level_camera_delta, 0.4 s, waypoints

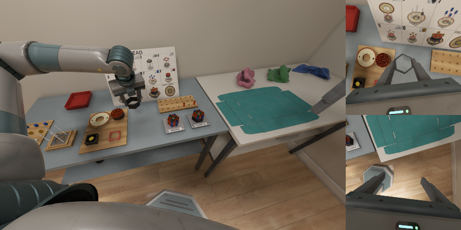R 499 247 226, 0 100 0, 98 0 -19, 128. L -209 405 446, -18 93 31, 88 1 48, 59. Base. Head 11 49. Camera 512, 0 75 66, 100 0 0

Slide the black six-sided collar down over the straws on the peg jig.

R501500500500500500500 L659503452500472499496 B500500500
